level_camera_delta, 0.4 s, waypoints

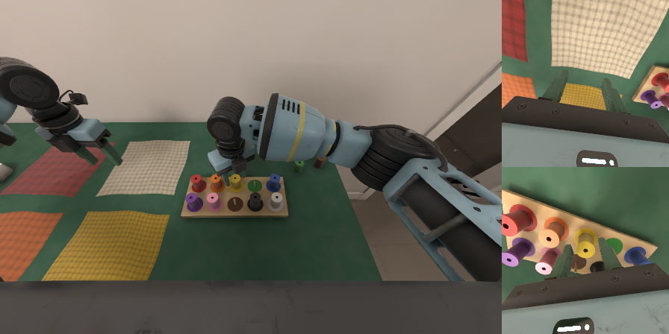R -48 418 288, -1 100 0, 84 0 55, 45. L -400 349 297, -1 100 0, 100 1 -3, 59. Base. Head 0 52. Camera 479, 0 79 62, 100 0 0

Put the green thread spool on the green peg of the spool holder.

R529456510500501500503 B500500500
